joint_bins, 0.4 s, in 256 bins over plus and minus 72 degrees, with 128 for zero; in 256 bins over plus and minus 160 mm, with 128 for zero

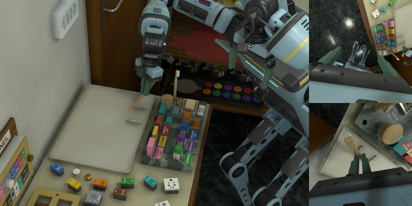R joints 149 60 -117 120 -87 74 51, 480 -281 91, 17 4 -99, -13 99 2, 10. L joints 170 31 -88 88 133 -115 80, 399 160 434, 0 0 -100, 22 -98 1, 110. Torso joints 334. Base. Camera 1214 968 1255, -40 -65 -64, -86 51 3

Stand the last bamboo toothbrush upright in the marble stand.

128 122 129 105 180 152 161 16 128 128 128 129 128 129 128 255 130 128 128 128
